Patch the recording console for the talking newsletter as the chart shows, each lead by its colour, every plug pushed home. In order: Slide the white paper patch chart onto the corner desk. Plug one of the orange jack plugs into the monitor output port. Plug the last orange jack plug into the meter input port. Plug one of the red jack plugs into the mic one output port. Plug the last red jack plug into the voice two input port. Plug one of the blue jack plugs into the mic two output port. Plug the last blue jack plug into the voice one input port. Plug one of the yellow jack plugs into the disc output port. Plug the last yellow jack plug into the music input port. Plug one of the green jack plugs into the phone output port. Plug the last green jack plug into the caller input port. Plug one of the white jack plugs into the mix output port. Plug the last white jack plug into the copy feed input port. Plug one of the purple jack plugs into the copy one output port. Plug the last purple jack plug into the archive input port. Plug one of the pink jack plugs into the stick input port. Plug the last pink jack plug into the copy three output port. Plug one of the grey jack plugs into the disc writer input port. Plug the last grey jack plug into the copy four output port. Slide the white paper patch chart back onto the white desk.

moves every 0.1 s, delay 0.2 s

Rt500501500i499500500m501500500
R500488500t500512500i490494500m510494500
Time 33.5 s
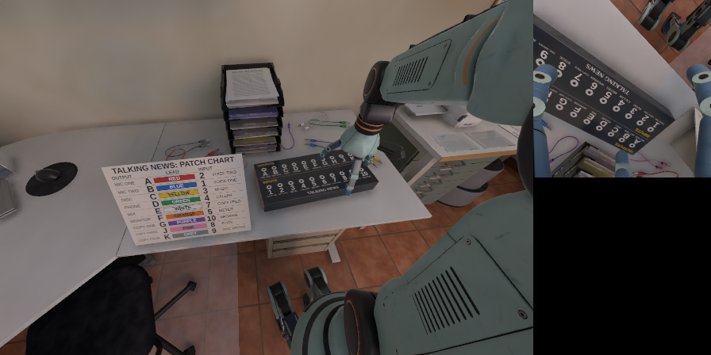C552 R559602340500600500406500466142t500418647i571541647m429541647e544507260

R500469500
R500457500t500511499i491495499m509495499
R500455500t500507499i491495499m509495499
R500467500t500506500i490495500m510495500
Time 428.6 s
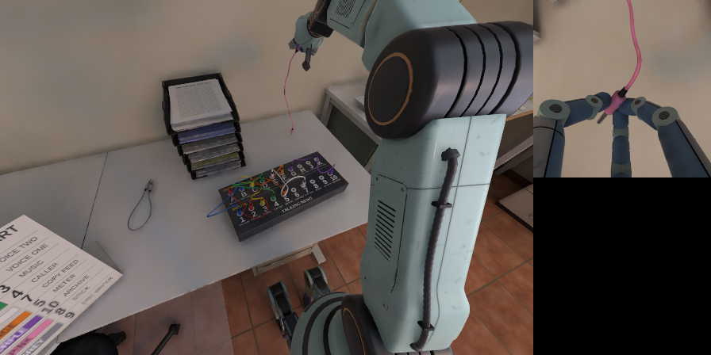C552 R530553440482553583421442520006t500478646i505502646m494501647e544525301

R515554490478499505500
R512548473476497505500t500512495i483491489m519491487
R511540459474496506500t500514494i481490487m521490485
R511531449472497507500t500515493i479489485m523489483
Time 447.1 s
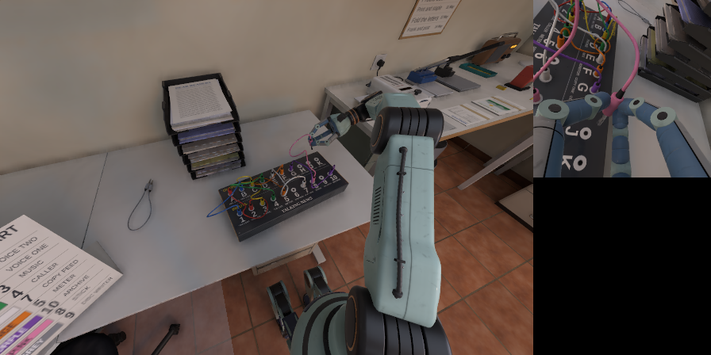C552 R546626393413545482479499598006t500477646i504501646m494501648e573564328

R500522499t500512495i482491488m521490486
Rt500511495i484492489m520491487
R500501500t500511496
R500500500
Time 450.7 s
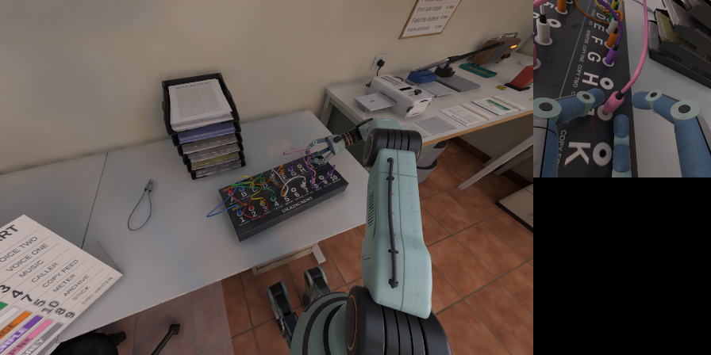C552 R549643393412544483481500598030t500471646i519511646m485508646e576576332

hold
R500500501500500499500
R499500501502500493500t500503499m495502501
R497499500503500486500m495502501
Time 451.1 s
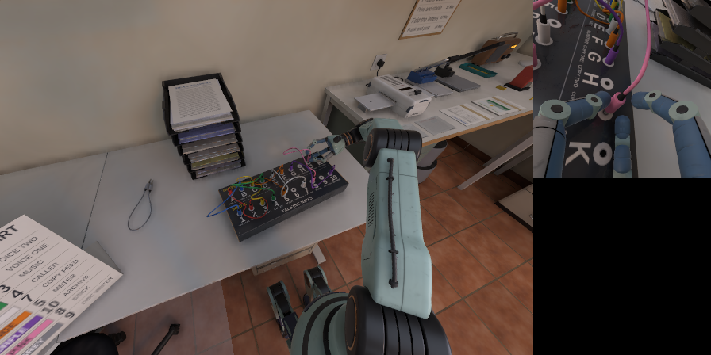C552 R549643393412544483481500598025t500477647i518510647m484510646e576576332

R496497499504500480500t500504499
R496497499505500475500t500504499m498500501
R496497498505500472500t500504499m501499500
R495496496506500470500t500504499m502499500
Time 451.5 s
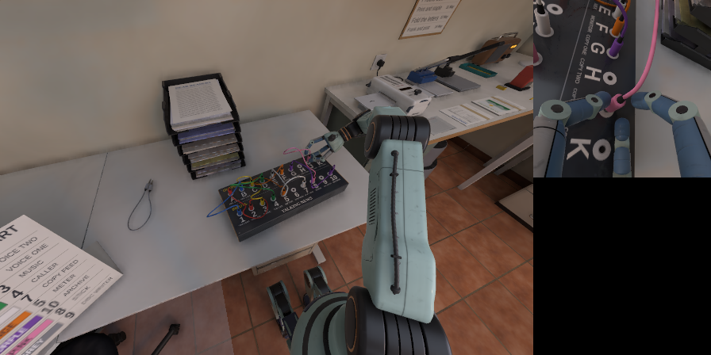C552 R548643393428567486481500598028t500478647i518510647m480512647e569561328

R495495496506500470500
R496493496506500469500
R496493496505500470500
R496493495505500473500t500499500
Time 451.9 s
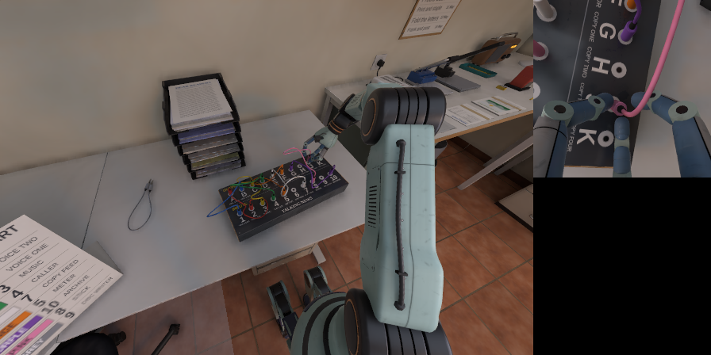C552 R548642392463593493481500598024t500481646i518510647m481511647e556544320

R498493496505500477500
R498493497504500481500t500498501m501500500
R499496498502500489500
hold
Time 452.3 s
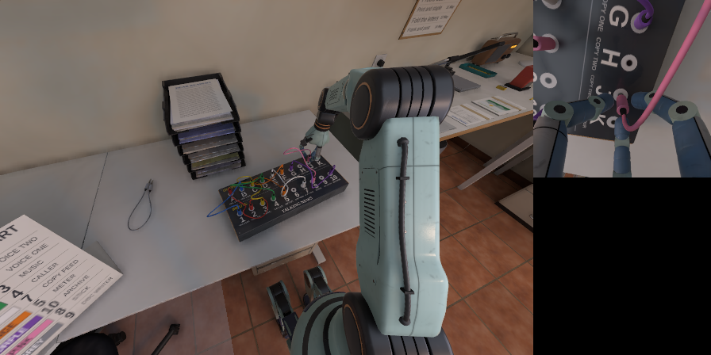C552 R547639390497600500481500598025t500481646i518510647m482511647e547536313

R500500500
hold
Rt500506500i495497500m505497500
R499498500500500499500
R497495501t500506500i495497500m505497500
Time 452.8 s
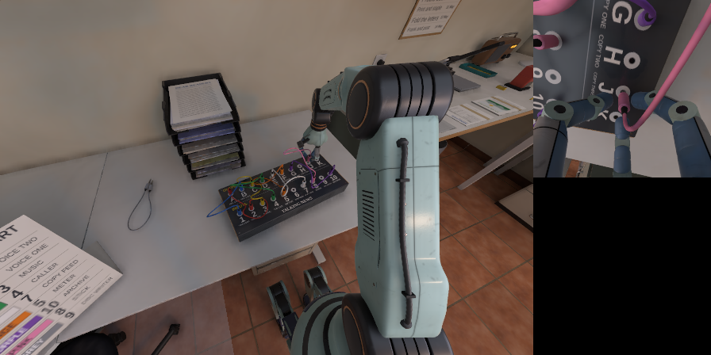C552 R547639390500600500481500598025t500480647i517510647m482511647e546535313

Rt500506500i495497500m505497500
Rt500506500i495497500m505497500
Rt500506500i495497500m505497500
Rt500506499i495497499
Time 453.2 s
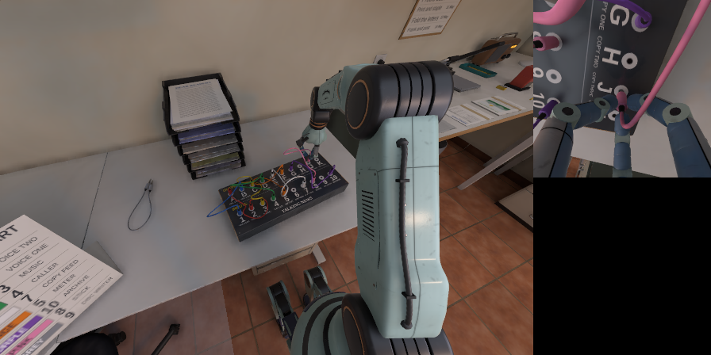C552 R546637390501600500481500598010t500488647i512507647m488507647e545535312

R501501500t500501499i495497499m501499499
R503502501t500505497i495497497m507495496
R503507501t500511494i487493492m514491491
R501511500t500517491i481490487m521487486
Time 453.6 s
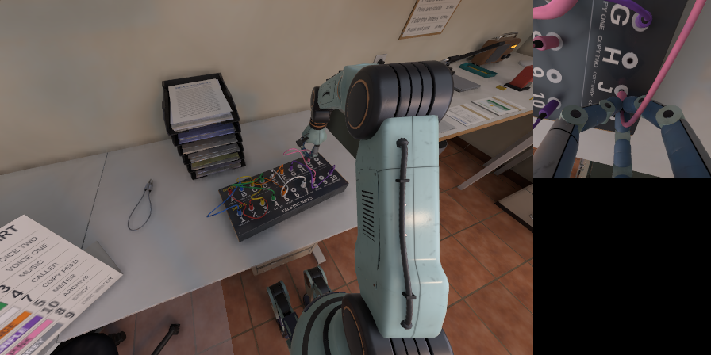C552 R547637391501600500481500598004t500491647i507504647m490506648e546535313

R500514500t500518490i480489486m522487485
R500517500t500518490i479488485m522487485
R501517500m522486484
R501513500
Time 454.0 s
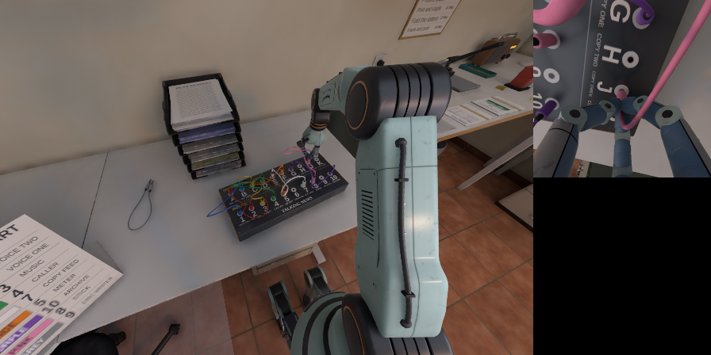C552 R547640391501600501481499598001t500492646i507503646m492505646e546536314

hold
hold
hold
Rt500516491i481490487m520488487
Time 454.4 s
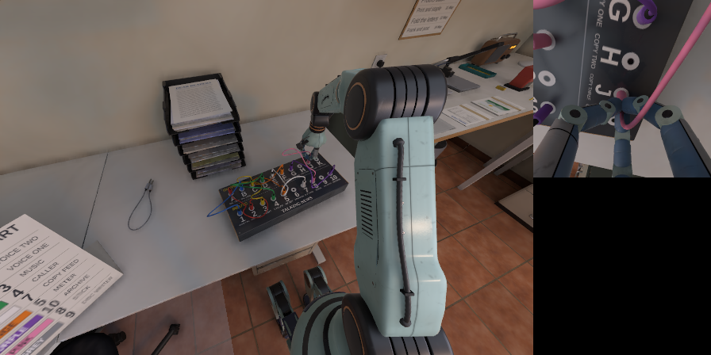C552 R547641391501600501481499598001t500492647i507503646m492505646e546536314

R501510500t500505496i492496494m509494494
R501509500t500493499i505504499m496502499
R501504500t500489500i510507500m491505500
R501490499t500488501i511508502m490506501
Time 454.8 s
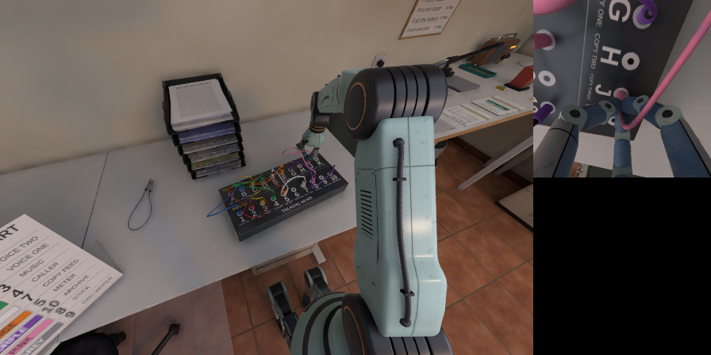C552 R547641391501600501481499598002t500491646i507503646m492505646e546536314

R500472500t500491501i510507502m490505502
R500453500t500497500i504502501m496502501
R500441500499499500500t500501500i500500501m499500500
R499436499499498500500i498499500m501499500
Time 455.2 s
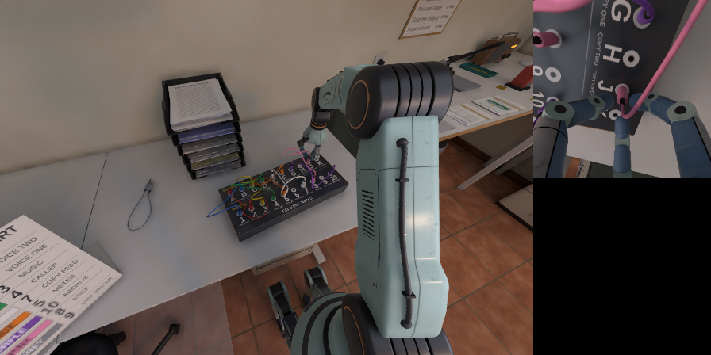C552 R547633391501600500481500598026t500479646i518511647m482510646e546532310

R495436497500496501500
R479451487501491501500
R460468476501486502500
R449486469501482502500
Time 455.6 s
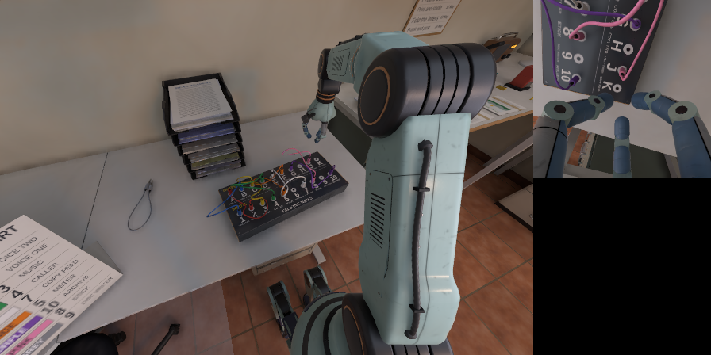C552 R545606390500600501476499597024t500481646i517510647m482510647e544525301

R445499466501480503500
R443507465500478503500
R444510465500478503500
R443512465501476504500
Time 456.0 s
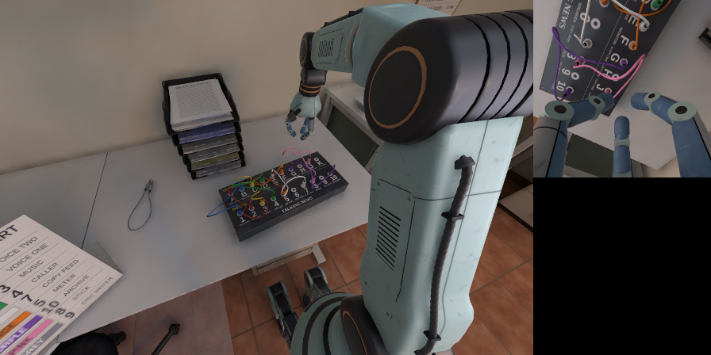C552 R523601376496600503451496587023t500481646i517510647m483510647e539518290

R444512465502475505500
R445512466502475505500
R444512466502474504500
R444512466502473504500
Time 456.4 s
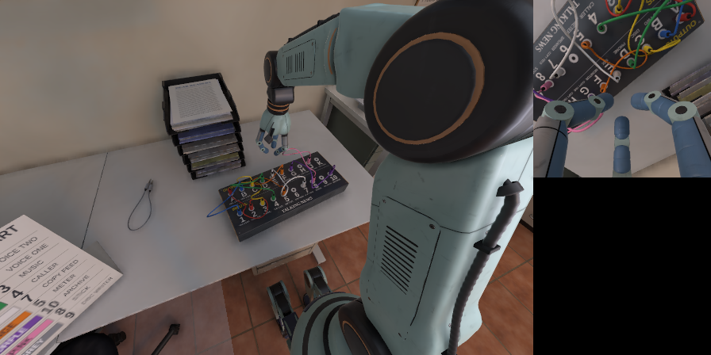C552 R498606361491600503423491563023t500481646i517510647m483510647e535515282

R444513466502473505500
R444513466503472506500
R444513466503473505500
R444512466503473505500
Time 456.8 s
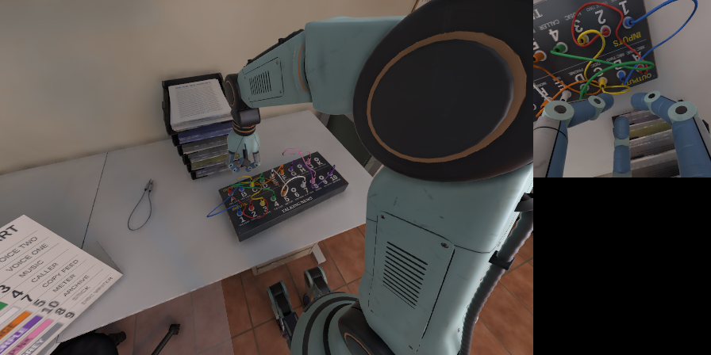C552 R473611346484599502405484527023t500481646i517510647m483510647e530515280

R444512467503473506500
R443513467503473506500
R444513467503474506500
R443513466503475506500
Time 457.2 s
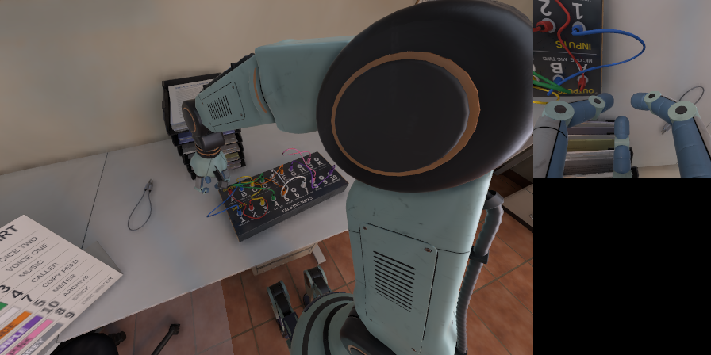C552 R448616330477597499404478486023t500481646i517510647m483510647e521518281

R443512466504476506500
R443514467504477506500
R444516468503478506500
R443520467503479506500
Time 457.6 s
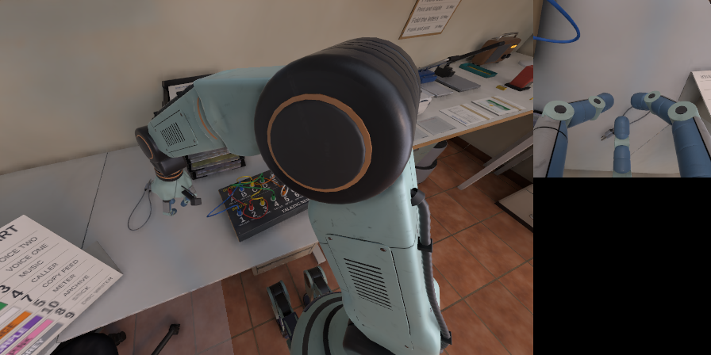C552 R423622315472596495418473450023t500481646i517510647m483510647e508524281

R447524469503481506500
R452532472503482505500
R460538477502485505500
R475540486501490504500
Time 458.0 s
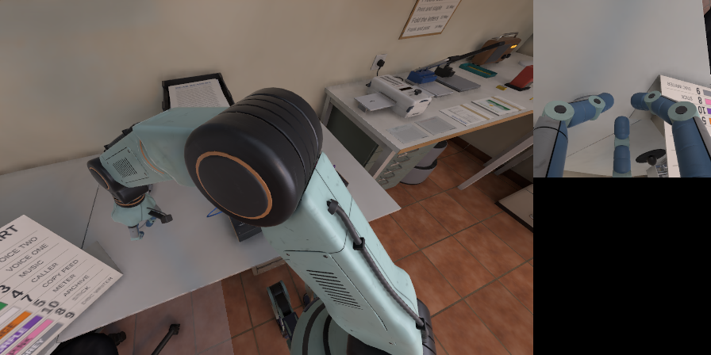C552 R399631301467594490439471426023t500481646i517510647m483510647e492535281

R486536497501495503500
R481521513501499502500
R469508526501502502500
R464502532502502503500
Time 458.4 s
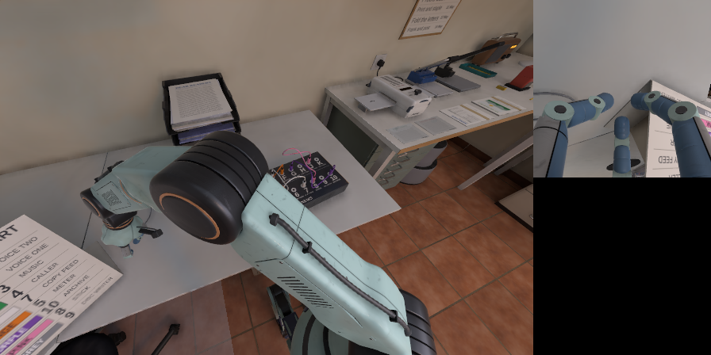C552 R388646296465593487451470418023t500481646i517510647m483510647e482547282

R464501533502502503500
R464500532502503503500
R465501530
R478501520501502502500
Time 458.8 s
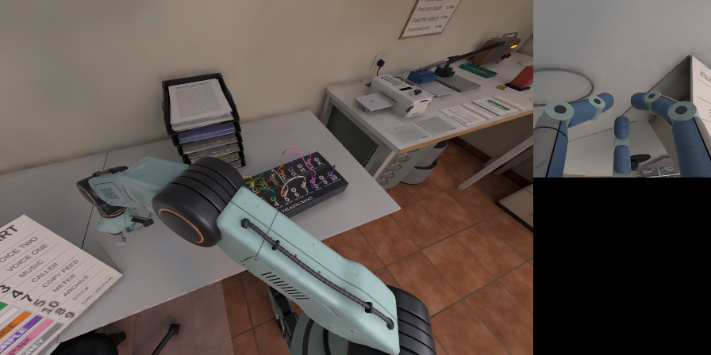C552 R373647310462592490450471419023t500481646i517510647m483510647e473565286

R492501508
hold
hold
hold
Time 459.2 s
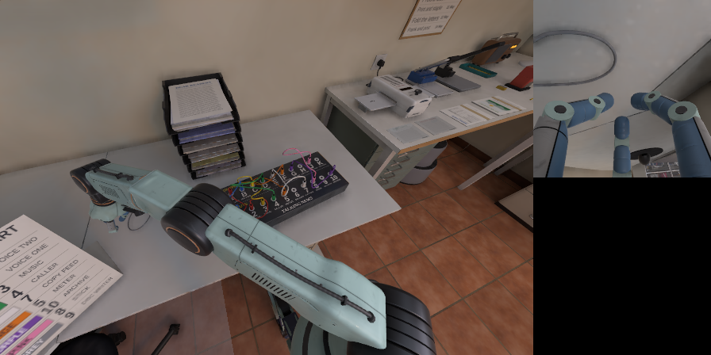C552 R366647317460591492448471420023t500481646i517510647m483510647e469577287

hold
Rt500482500i491494500m509495500
Rt500476502
Rt500471503i491495500m509495500
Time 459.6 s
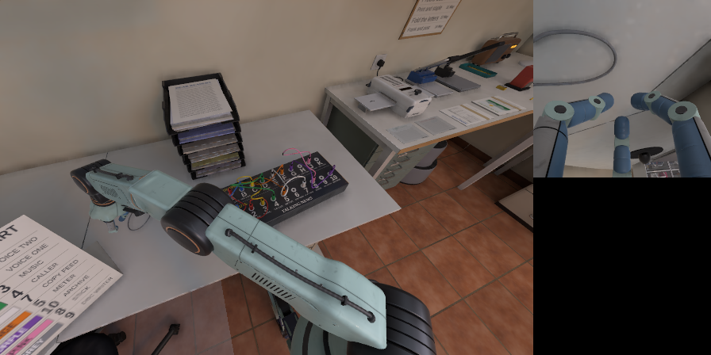C552 R366647317460591492448471420023t500480647i517510647m483510647e469576287

Rt500470500
Rt500476498
hold
hold
